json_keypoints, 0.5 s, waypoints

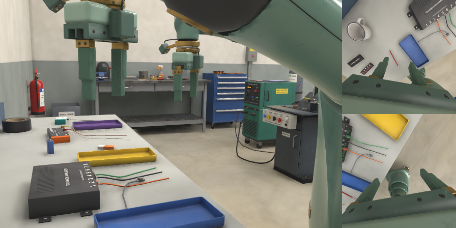R 508 -124 1082, 0 0 -100, 0 -100 0, 110. L 464 330 1133, 1 0 -100, -9 -100 0, 55. Camera 173 727 1179, 40 -90 -17, -91 -41 2
{"right": {"points": [508.1, -123.8, 1202.3, 508.0, -58.9, 1082.3, 508.1, -188.9, 1082.4]}, "left": {"points": [463.1, 330.5, 1253.0, 460.4, 292.8, 1133.1, 467.1, 367.5, 1132.9]}}

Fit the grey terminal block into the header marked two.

{"left": {"points": [507.9, 218.1, 1194.3, 500.4, 198.9, 1074.6, 527.8, 225.3, 1074.7]}}
